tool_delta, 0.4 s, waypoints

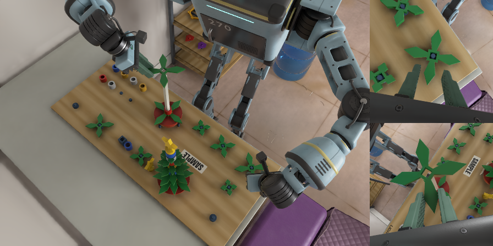R -115 698 596, 53 84 4, 7 1 -100, 23. L 236 939 341, -5 85 52, 100 1 9, 37. Base. Camera 1007, 0 86 50, 100 1 0

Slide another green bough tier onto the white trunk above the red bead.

R421500622500500500489 L500500500 B500500500
